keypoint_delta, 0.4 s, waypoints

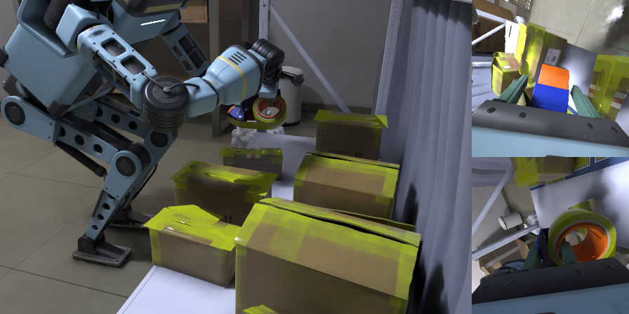R 111 312 1169, 16 70 70, -16 71 -68, 33. L 14 348 1153, -14 70 -70, 14 71 69, 85. Base. Camera 899, 0 40 92, 100 0 0

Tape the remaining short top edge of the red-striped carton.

R499499500499508494502494507 L497512489494467468507532531 B500500500
